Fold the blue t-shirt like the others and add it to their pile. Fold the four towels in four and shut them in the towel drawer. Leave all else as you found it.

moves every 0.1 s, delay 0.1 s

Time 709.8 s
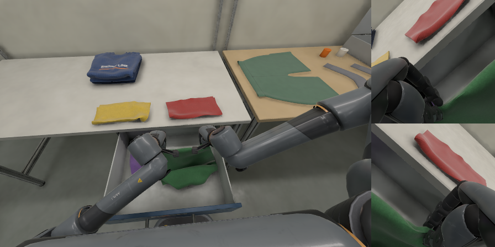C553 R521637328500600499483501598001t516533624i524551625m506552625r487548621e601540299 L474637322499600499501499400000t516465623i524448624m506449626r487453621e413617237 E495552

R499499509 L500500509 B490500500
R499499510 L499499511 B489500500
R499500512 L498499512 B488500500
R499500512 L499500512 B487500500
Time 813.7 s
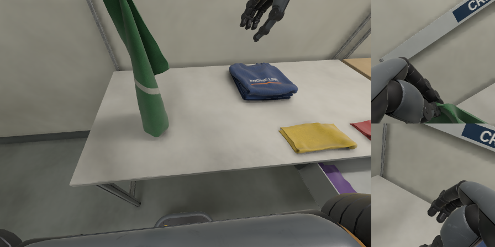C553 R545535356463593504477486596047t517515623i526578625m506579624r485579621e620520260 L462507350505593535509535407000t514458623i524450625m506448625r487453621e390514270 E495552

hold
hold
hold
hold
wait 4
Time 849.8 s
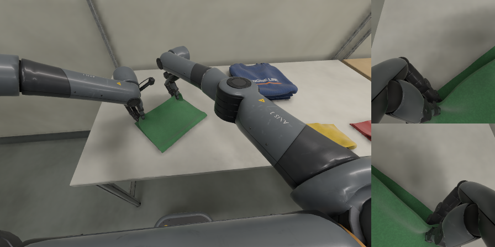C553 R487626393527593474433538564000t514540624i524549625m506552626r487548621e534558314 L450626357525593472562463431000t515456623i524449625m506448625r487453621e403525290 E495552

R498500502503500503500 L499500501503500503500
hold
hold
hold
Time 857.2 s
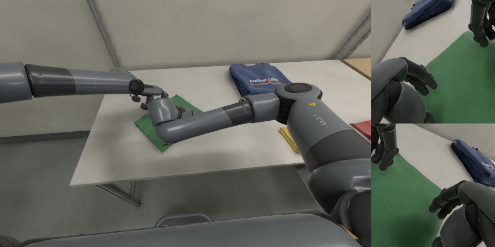C553 R495624344498600505560497580063t517507623i527586624m506587624r484586621e569563314 L469624370506600498421504439063t517493624i527414624m506413625r484414621e401535292 E495552

R499511501 L500511500
R499511501 L499510501
R499510500 L499510500
R500508500 L500509500500501500500
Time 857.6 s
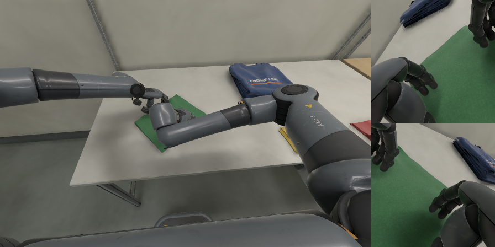C553 R494628344498600506560496580063t517507623i527586624m506587624r484586621e569565314 L468628370506600498421504439063t517493624i527414624m506413625r484414621e401537292 E495552

R500506501 L500507500
R500505501 L500504500
R500503500 L500502500
hold
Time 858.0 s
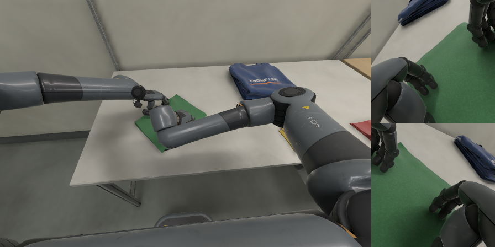C553 R494631345498600506560496580063t517507623i527586624m506587624r484586621e568566314 L468630370506600498420504440063t517493624i527414624m506413625r484414621e402539293 E495552

L500500500
hold
Lt499500500
R500502500 L500501500
R500504500 L500503500
R500505500 L500504500
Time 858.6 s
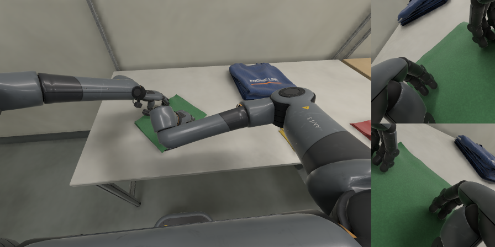C553 R494631345498600506560496580063t517507623i527586624m506587624r484586621e568566314 L468631370506600498420504440063t517493624i527414624m506414625r484414621e402540293 E495552

R500505500 L500504500
R500505500 L500504500t500499500
R500505501 L500505500
R500505501t500500501
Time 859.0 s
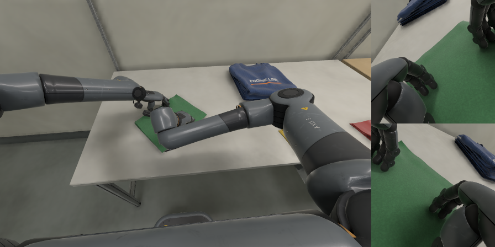C553 R494632345497600507560496580063t517507623i527586624m506587624r484586621e568567314 L469631371506600498420504440063t517493624i527414624m506414625r484414621e402540294 E495552

L500505500
R500506500
Rm500499501 L500506500
Lt500498500
hold
Ri500499501
Rt501499500m500499500
hold
R500506501499500500500i500501500r500498500 L500506500499500500500t500497500
Rt500505500i500498500m500498500r500495500 L500506500499500501500
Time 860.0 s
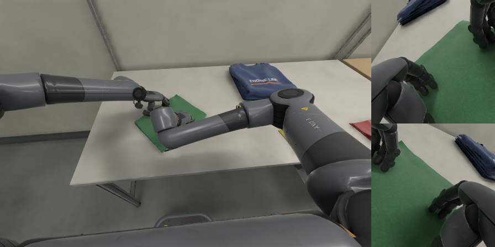C553 R494632345497600506560497580062t517508624i527586625m506587625r484586621e568567314 L469631371506600498420503440063t517494623i527414624m506414625r484414621e402540294 E495552

R500505501499500500500t501510500i500495500m500497500
Rt501512499i500494499m500496499 L500506500499500500500
Rt501509499r500497500
R501506500i500496500m500495500r500495500 Li500500501
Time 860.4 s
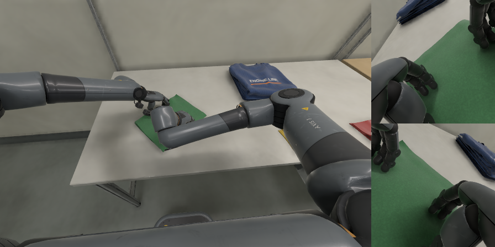C553 R494632345497600505560498580051t517515623i527582625m506584624r484582621e569567314 L469631371505600498420502439063t517493623i527414624m506414625r484414621e403540294 E495552

Rt500502500i500497500m500495501r501494500 Lt500497501m500499500
Rt500501500
Rt499500501r500496500 Li500499500
Rm500498500
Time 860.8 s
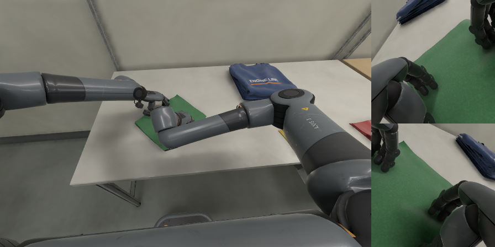C553 R494632345497600506560497580046t518517624i527579625m506580624r485575621e569567314 L469631371505600498420502439062t517493624i527414625m506414624r484414621e403540294 E495552

Rt499500500m500498500r500498500 Lt500496500i500500499m500501500r500504500
Rr500498500 Lt501489500i500504500m500503500r500505500
Rm500498500 Lt501482499i499508500m500505500
R500506501499500500500 L499506500499500501500t501484499m500505500r500503500
Rt499500500 L499507500498500501500t501490499i500506500m500506500r500505500
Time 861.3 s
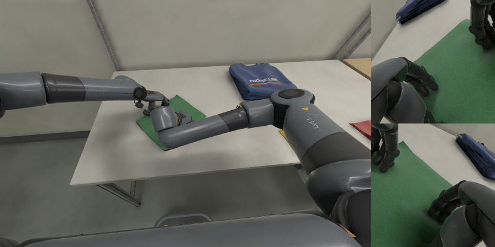C553 R494632345497600506560498580046t517516623i526579625m506579624r485573621e569567314 L469631371504600497420501440046t517481624i527420625m506417624r484418621e403539294 E495552

R501506500 Lt500496499i500505499m500507500r501508500
L499506500t500499499r501508500
Lm500505500r501506500
Lt500501500i500502500r500504500
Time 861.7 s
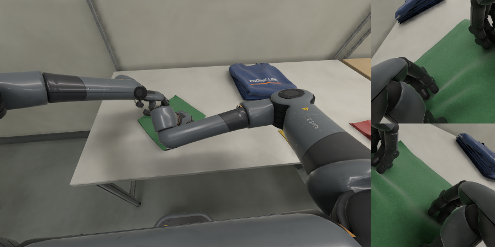C553 R494632345496600506560498580046t517516623i526579625m506579624r485573621e569567314 L469632371504600497420501440039t517479623i526423624m506423624r485427621e403540295 E495552

L499506500r500503500
hold
Lt500501500r500502500
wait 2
Rt500509499i500495500m500496500 L498507499t500492500i500505500m500504500
Rt501524495i499487498m500492499 Lt502478495i499513498m500508499
Rt503538488i498478495m500487497 Lt503464488i498521495m500512497r500502500
R500506500499500500500t504536486i498478494m500486497r500497500 Lt504464485i498522493m500514496r500504500
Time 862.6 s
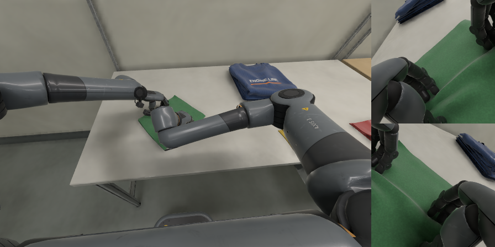C553 R494632345496600506560498580026t517530621i526571624m506574623r485573621e569567314 L469632371504600497420501440021t518468621i526431624m506429623r485430621e403540295 E495552

R500505500t503524490i499482495m500487498r501494500 Li499518494m500512497r501506500
R500505499i499483495m500488498r501494500 Lt503478490i499517495m500511498r501506500
Rt503519491i498482494m500488497r501494500 Lt503478489i499518494m500511498r501506500
R500506499t503521490i498480494m500487497r500495500 L498506500t503476488i498519493m500512497r500506499
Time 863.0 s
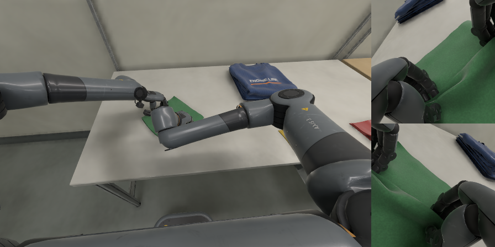C553 R494632345496600506560497580006t519543618i525565623m506567623r486566621e568567314 L469632371504600497420501440006t518458619i525436623m506435623r486434622e403540295 E495552

R500507499i498480493r500496500 L498507500t504475487i498520493m500513496r501506499
Rt503522489i498479493m500487497r500496500 Li498520493
R500507499t503523488i498478492m500486496r500496500 Lt504474486i498521492m500513496r500504500
Lt504473486i498522492r500504500
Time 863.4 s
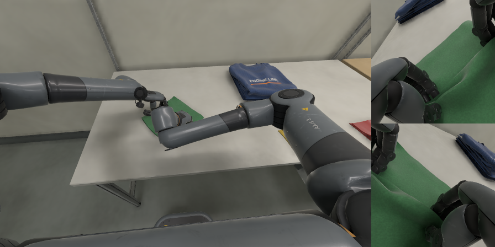C553 R494632346496600506560497580004t519543619i525564624m506565624r486561621e568567314 L469632371504600497420501440005t518459620i525437624m506437624r486439622e403540295 E495552

R500507499t503524487i498477491m500486495r500497500 Lm500513496
Rt503525487m500486495 Lt504472485i498522491m500514495r500504499
Rr500497500 L497507499t504471485i498523491r500504499
R500506499i498477491 Lt504471484
Rm500485495 L497507500r500504499
R500507499t503525486r500498499 Lt504470484i498524490m500514495
Rt503526486i498476491 L497507500499500501500
Rm500485494r500498499 Lm500514494
Ri498476490 Lt504469483m500515494r500503499
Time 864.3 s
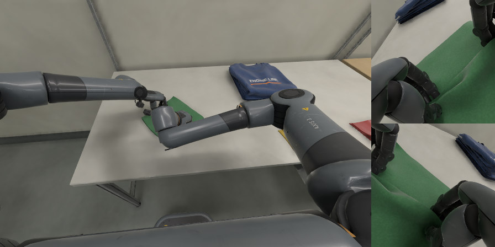C553 R494632346496600506560497580004t518543619i525564625m506564625r486559621e569567314 L469631371504600497420501440004t518459621i525437625m506438625r486442621e403540295 E495552

Rt504527485r500497500
Ri498475490m500484494 Li498525490
Lr500503500
Rr500498499 Li498525489
R499506498 L497506500i498525489r500504499
R499504498t504528485r500498499 L497505499m500515493
R500502499 L497502499
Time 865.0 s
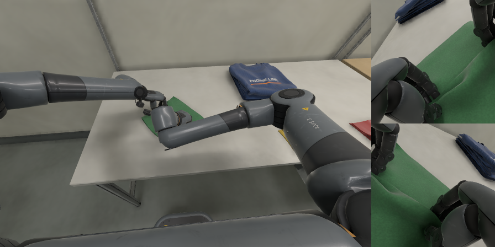C553 R494632345496600506560497580004t519543620i525563625m506563625r487557622e569567314 L469631371504600497420501440004t518459621i525438625m506439625r487444622e403540294 E495552

R500498500i498475489m500484493 L497499500t505468482
R500494499t504529484r500498499 L498495500
R501491499i498474489 L499491500
R501489500 L500489500i498526489
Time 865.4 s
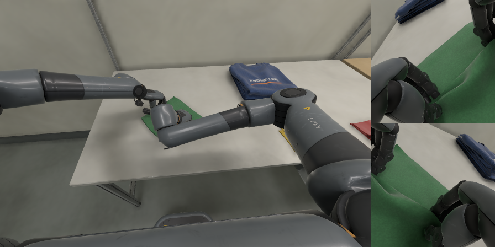C553 R494629345496600505560498580003t519543620i525563625m506563625r487556621e569566314 L469629370503600496420500440004t518459621i525438625m506440625r487444621e402538293 E495552

R500489500r500498500 L500489500
R500490500m500483493 L500489500
R500490500 L500491500m500515494
R500492500 L500493500t505467482
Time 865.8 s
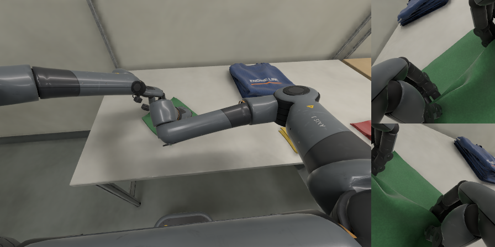C553 R494624345496600505560498580003t519543620i525563625m506563626r487555621e570564314 L469624370503600496420500440004t518459621i525438625m506440625r487445621e402536292 E495552

R500494500t504530483i498474489 L500494500m500515493r500503500
R500496500 L500496500t505466481i498526488m500515493
Rr500498500
Rm500483492 Li498527488r500503499
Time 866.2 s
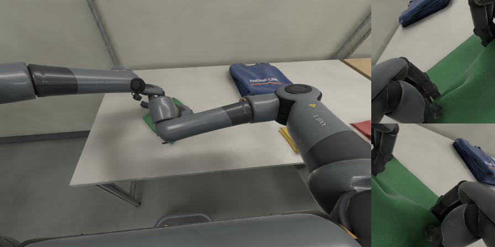C553 R494623345496600505560498580003t519543621i525563625m506563626r487555622e570564314 L469622370503600496420500440003t518459622i525438625m506440626r487445622e401535292 E495552

Ri498474488
hold
R500499500 L500499500m500516493
R500497500 L500497500
R500494500 L500494500
R500491499e501494501 L500491500m500516492
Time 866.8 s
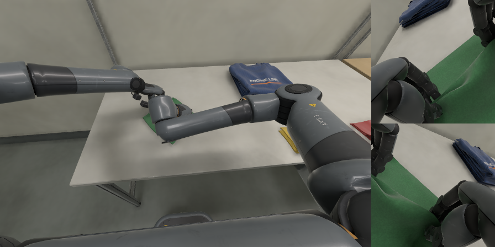C553 R494621345496600505560498580003t519543621i525563625m506563626r487554622e570563314 L469621370503600496420500440003t518459622i525438625m506441626r487446622e401535292 E495552

R501489499e501489502 L500489500t505465480r500503499
R501488500e501488502 L501488500
R500487500r500499499e502486502 L501487500
R500487499e501485502 L500487500i498527488
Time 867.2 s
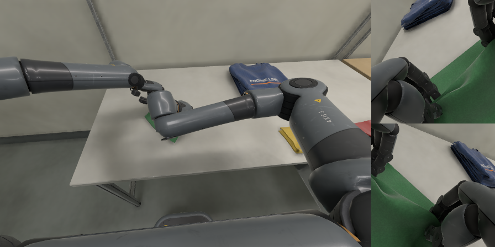C553 R494616345496600505560498580003t519543621i525563625m506563626r487554622e570558315 L469616370503600496420500440003t518459622i525438625m506441626r487446622e400533291 E495552

R500488500e500485502 L499488500
R500488500e500486502 L500488500e500493498
R500490500e500487501 L500490499e500493498
R500493500499499500500e499488501 L500493499
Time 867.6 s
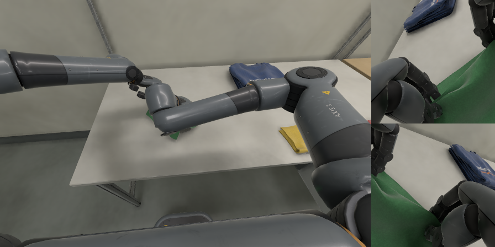C553 R494611345496600505560498580003t519543621i525563625m506563626r487554621e570552316 L469611370503600496420500440003t518459622i525438626m506441626r487446622e400530290 E495552

R500496499e499490501 L500496500
R500498499500500500500
hold
hold
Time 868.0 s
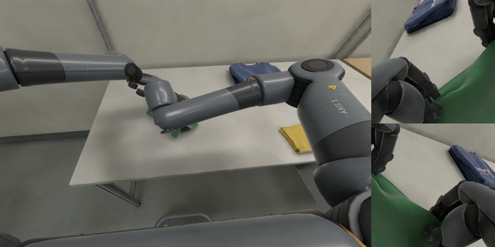C553 R494610345496600504560499580003t519543621i525563625m506563626r487554621e570549316 L469610370503600496420500440003t518459622i525438626m506441626r487446622e400529289 E495552

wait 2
R500495500 L500495500
R500490500500499500500 L500489500500499500500
R501484500e502485500 L500483499e498496498
R501481499500498500500e501476499 L500480498500498500500e498489495
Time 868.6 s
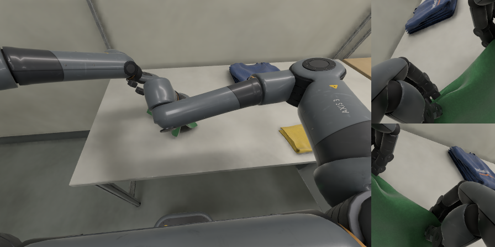C553 R494607345496600504559499581003t519543621i525563625m506563626r487554621e571546316 L469607370503600496421500439003t518459622i525438626m506441626r487446622e399528288 E495552

R501479499e502479499 L499479498e499487495
R501480500500497500500 L499480498500498499500e498489494
R503482502500494500500 L499482497500494499500
R504484502500491500500 L499484496500491500500
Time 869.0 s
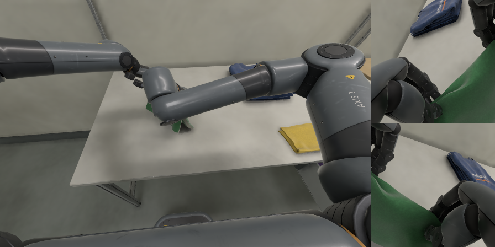C553 R494599345496600504556499583003t519543621i525563625m506563626r487554621e573540315 L468598369504600496423501436003t518459622i525438626m506441626r487446622e398523285 E495552

R506485502500489500500 L499486493500489500500
R507487503500489500500 L499488491500489500500
R508489504501489500500 L499489491500489500500
R508491504501489500500 L499491491500489500500
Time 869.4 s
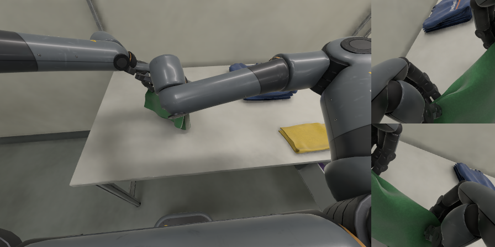C553 R497593347495600503542499591003t520543621i525563625m506562626r487554621e580537312 L468593366504600497434500425003t517459622i525439626m506440626r487446622e397516281 E495552

R507492504500489500500 L500493491500489500500
R507493504500489500500 L500493491499489500500
R507495503500489500500 L501494491499489500500
R507495503500489500500 L502495491500489499500i498527488e499492492
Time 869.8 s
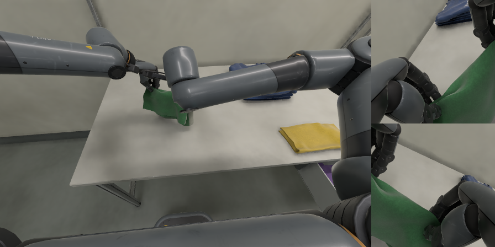C553 R500590348495600503526499596003t520543621i525563625m506562626r487554621e587535309 L467589362504600497448500415003t516459622i525439626m506440626r487446622e396512277 E495552

R506495504500489500500 L501496490500489500500r501509496e499493493
R505496504500489500500 L502496490500489500500m500517492e498496494
R505497504501489500500t502531482i498473488 L502497491500489500500t507464480e498497496
R505498504501489500500 L501499491500489500500
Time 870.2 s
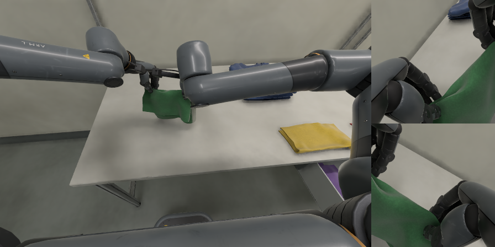C553 R502588350495600502510499600002t521543621i525563625m506561626r487554621e593535305 L468587358505600498463500407004t515460622i525439626m506440626r487448621e396510274 E495552

R504499504500489500500 L501500491500489500500i498527487
R503500504500489500500r500499500 L502500491500489500500
R503499504500489500500 L502500491500489500500
R503499505500489500500m500484493 L502500491499489500500
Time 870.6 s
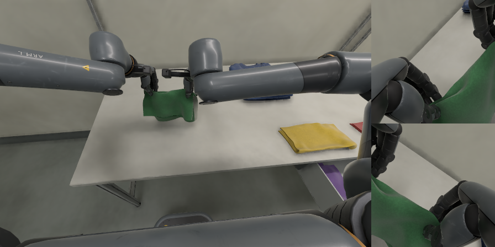C553 R504588352495600501493499600002t521543621i525563625m506561626r487553621e598535302 L469587354505600499479500402004t514460622i525440626m506440627r487448621e395510273 E495552

R503500505500490500500 L502500492499490500500
R502500504500491500500 L502500493500492500500
R501499503500493500500 L501500495500493500500t509463479m500518491
R500499503500495500500 L501500496500495500500
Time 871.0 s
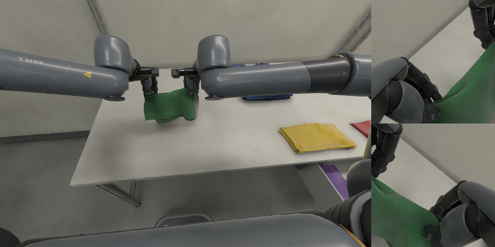C553 R505588354495600500479499598002t522543621i525563625m506560626r487553621e600535300 L469588351505600499493500400004t513460622i525440625m506440627r487448621e395510274 E495552

hold
hold
hold
hold
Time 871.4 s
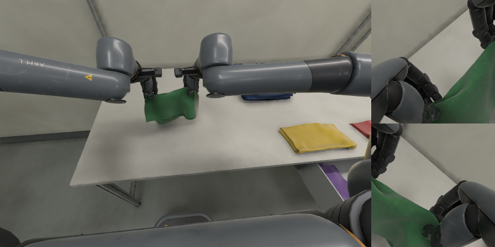C553 R505588354495600500476499597002t522543621i525563625m506560626r487553621e600535300 L470588351505600500496500400004t513460622i525440625m506440627r487448621e396510274 E495552

hold
hold
hold
hold
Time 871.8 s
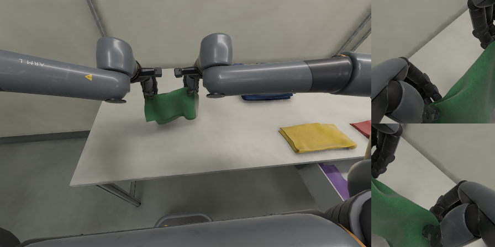C553 R505588354495600500476499597002t522543621i525563625m506560626r487553621e600535300 L470588351505600500496500400004t513460622i525440625m506440627r487448621e396510274 E495552

hold
hold
hold
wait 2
R500502500 L500501500
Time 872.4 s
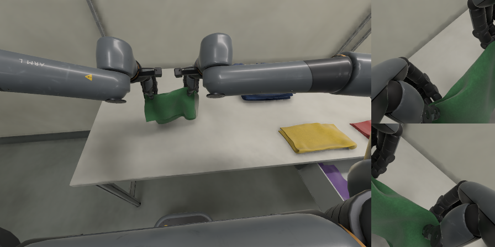C553 R505588354495600500476499597002t522543621i525563625m506560626r487553621e600535300 L470588351505600500496500400004t513460622i525440625m506440627r487448621e396510274 E495552

R500504500 L500504500
R500507500 L500507500
R500509500 L500508500e502500502
R500510499 L499510500
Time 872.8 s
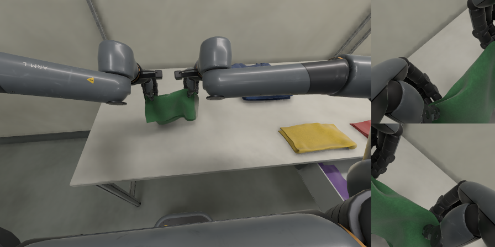C553 R505590354495600500476499597002t522543621i525563625m506560626r487553621e600537300 L470590351506600499496500400004t513460622i525441625m506440627r487448621e396510275 E495552

R501511499 L499511499
R500511500 L500512499
R500512500 L500511500
R500512500501499501500 L499511500500499501500
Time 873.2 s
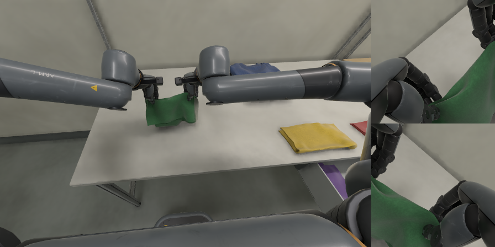C553 R505595354495600500476499597002t522543621i525563625m506560626r487553621e600539301 L470595351506600499496500400004t513460622i525441625m506440627r487448621e396512276 E495552

R500511500 L500511500
R501510499 L500511500
R500509499 L500510499
R500507500 L499507499
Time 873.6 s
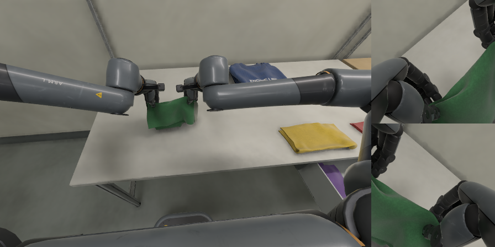C553 R505600354494600500475498597002t522543621i525563625m506560626r487553621e600542301 L470600351505600500497500400004t513460622i525441625m506440627r487448621e396514278 E495552

R500505500 L499505500
hold
hold
hold
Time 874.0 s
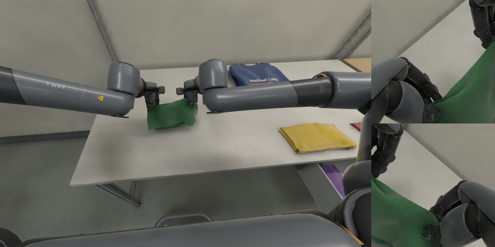C553 R505601354494600500475498597002t522543621i525563625m506560626r487553621e600543301 L470601351505600499497500400004t513460622i525441625m506440627r487448621e396515279 E495552

R500500500
hold
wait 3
L500500499
R500501500 L500501499
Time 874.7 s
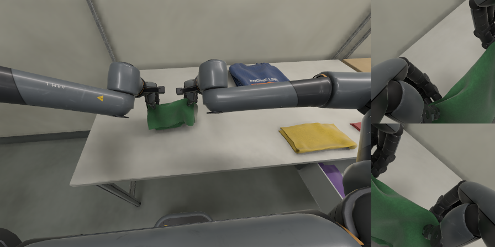C553 R505601354494600500475498597002t522543621i525563625m506560626r487553621e600543301 L470601351505600500497500400004t513460622i525441625m506440627r487448621e396515279 E495552

R500502500 L500503500
R500504500 L500504500
R500505500499501500500 L500505500501501500500
R500505500 L500506500
